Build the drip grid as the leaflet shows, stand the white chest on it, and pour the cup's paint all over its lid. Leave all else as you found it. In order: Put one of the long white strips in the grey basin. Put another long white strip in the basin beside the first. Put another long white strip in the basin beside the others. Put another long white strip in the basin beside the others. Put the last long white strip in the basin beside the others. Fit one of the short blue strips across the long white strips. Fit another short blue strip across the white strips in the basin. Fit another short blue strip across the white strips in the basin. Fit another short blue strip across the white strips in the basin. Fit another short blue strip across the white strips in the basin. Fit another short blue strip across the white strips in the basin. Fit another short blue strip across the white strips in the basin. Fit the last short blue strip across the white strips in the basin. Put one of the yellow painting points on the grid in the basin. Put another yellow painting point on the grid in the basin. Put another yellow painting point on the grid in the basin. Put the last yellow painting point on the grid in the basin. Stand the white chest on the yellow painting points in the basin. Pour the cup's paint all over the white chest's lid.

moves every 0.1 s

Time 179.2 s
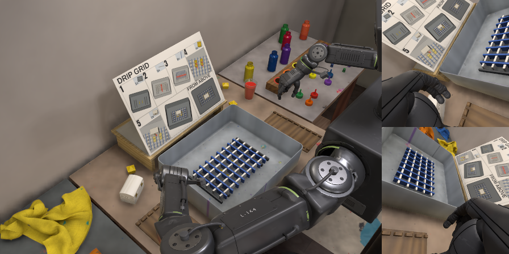C545 R593729521500600500404500473029t513511605i512568605m505537563r492533556l482533550e679676495 L485729410500600500527500404044t512489604i520433605m505432605r492466555l482467550e500655320

B555482501
R501499498 B551483501
R502498497500500500500 B545485501
B536488501
B524492500
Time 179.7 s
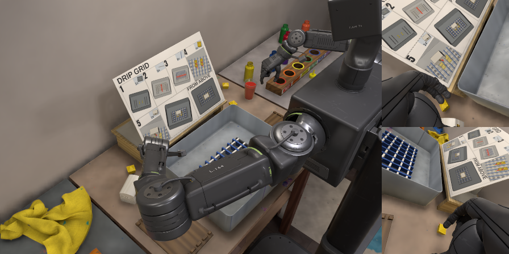C545 R580729545500600500404500473029t513511605i513568605m505537563r492533556l482533550e667676519 L472729433500600500528500404044t512489604i520433605m505432605r492466555l482467550e488655342

B512496500
hold
hold
hold
hold
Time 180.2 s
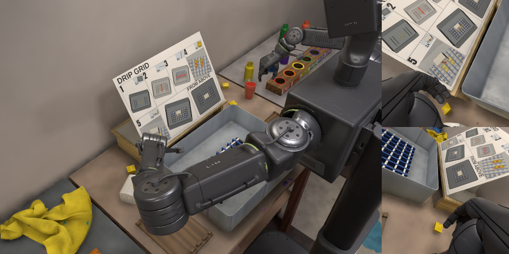C545 R579728546500600500404500473029t513511605i513568605m505537563r492533556l482533550e666676522 L472728435500600500528500404044t512489604i520433605m505432605r492466555l482467550e487655345

hold
hold
hold
hold
L495494503
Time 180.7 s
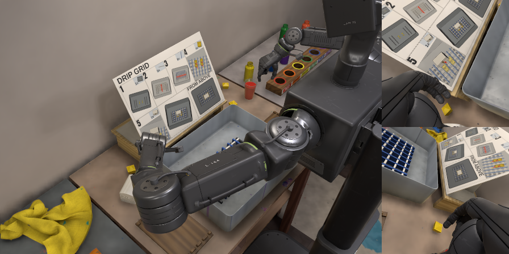C545 R579729547500600500404500473029t513511605i513568605m505537563r492533556l482533550e666676522 L471729435500600500528500404044t512489604i520433605m505432605r492466555l482467550e487655345

L487489510500499500500
L474485520500498500500
L464487528500497500500
L457498533500497500500
L455512535500497500500
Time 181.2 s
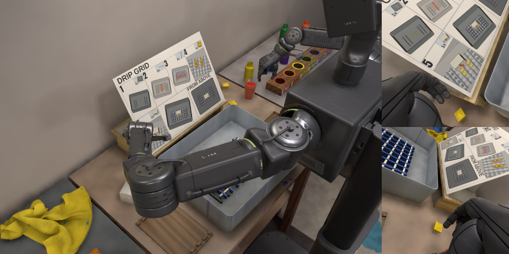C545 R579729547500600500404500473029t513511605i513568605m505537563r492533556l482533550e666676522 L460725444501600500530500405044t512489604i520433605m505432605r492466555l482467550e482652355

L462533529500496501500e484506549
L471549522501496501500e488515547
L481559514501496501500
L487560509501497501500
L491553506500497501500
